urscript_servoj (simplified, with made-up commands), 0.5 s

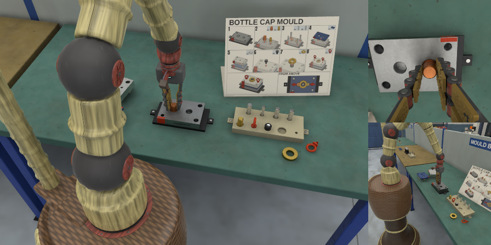R joints -20 13 32 107 -2 27 -2, 473 161 928, 1 -1 -100, -41 91 -2, 24. Torso joints 273. Base. Camera -203 -402 1807, 53 40 -75, 59 -81 -2
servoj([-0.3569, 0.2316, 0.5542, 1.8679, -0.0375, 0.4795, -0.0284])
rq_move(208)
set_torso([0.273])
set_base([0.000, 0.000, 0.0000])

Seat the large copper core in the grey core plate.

servoj([-0.3550, 0.2402, 0.5596, 1.8644, -0.0318, 0.4727, -0.0345])
rq_move(255)
set_torso([0.272])
set_base([0.000, 0.000, 0.0001])
